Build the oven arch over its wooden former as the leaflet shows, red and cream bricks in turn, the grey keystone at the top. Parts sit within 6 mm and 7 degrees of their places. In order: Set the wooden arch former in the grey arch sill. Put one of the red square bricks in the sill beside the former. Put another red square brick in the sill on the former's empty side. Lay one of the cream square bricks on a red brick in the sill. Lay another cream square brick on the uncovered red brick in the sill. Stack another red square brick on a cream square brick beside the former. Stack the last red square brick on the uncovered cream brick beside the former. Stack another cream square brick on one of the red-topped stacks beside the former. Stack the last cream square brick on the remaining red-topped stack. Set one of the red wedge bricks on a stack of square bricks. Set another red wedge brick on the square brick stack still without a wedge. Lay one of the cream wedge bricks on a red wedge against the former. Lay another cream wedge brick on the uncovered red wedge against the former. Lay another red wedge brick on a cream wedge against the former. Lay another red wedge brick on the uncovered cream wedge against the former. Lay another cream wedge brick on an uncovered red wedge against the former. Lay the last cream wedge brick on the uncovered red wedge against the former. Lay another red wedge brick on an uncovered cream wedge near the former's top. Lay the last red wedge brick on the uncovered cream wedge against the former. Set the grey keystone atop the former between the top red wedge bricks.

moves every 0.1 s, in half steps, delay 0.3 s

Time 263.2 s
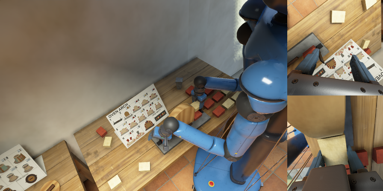C548 R553759442500600500444500583055e632712441 L478737371460591514410458513079e571716339

R500558500
R500552500
R502538500
R502524500
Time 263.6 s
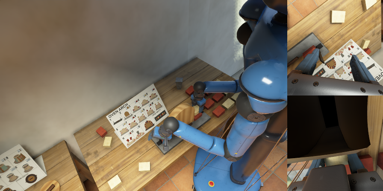C548 R554772442500600500444500583055e633712441 L478737371460591514410458513079e571716339

R500512500
R500506500500500500523
hold
R500502500500500500500
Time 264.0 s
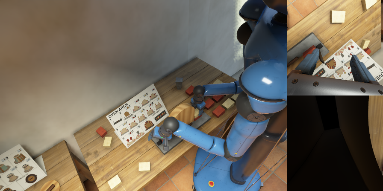C548 R554778442500600500444500583055e633712441 L478737371460591514410458513079e571716339

hold
hold
hold
hold
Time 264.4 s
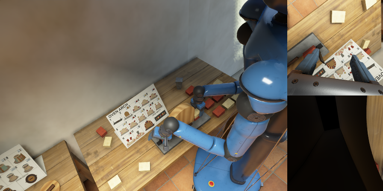C548 R554779442500600500444500583078e633712441 L478737371460591514410458513079e571716339

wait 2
R500478500
R498456502
R491448511500500502500
R481446526502500504500
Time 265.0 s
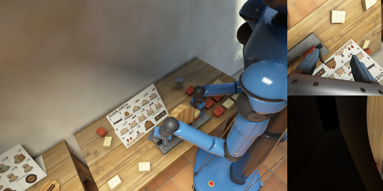C548 R554777442500600500444500583078e633712441 L478737371460591514410458513079e571716339

R463438546505500506500
R447432562505500511500
R436430572508500519500
R428430575513500527500
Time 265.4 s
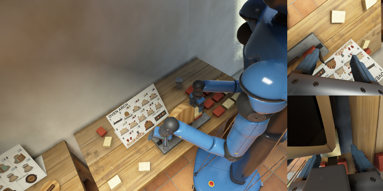C548 R549764448497600501444497583078e630713439 L478737371460591514410458513079e571716339

R413434566514502537500
R402438555515500541500
R409442546512500531500
R422450539506500519500
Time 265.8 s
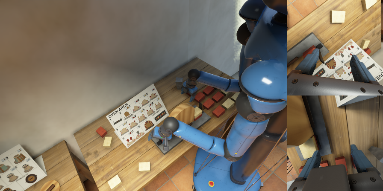C548 R532749463477597509447480582078e620715437 L478737371460591514410458513079e571716339

R443464529503500512500
R466476518
R485488508
R496494502
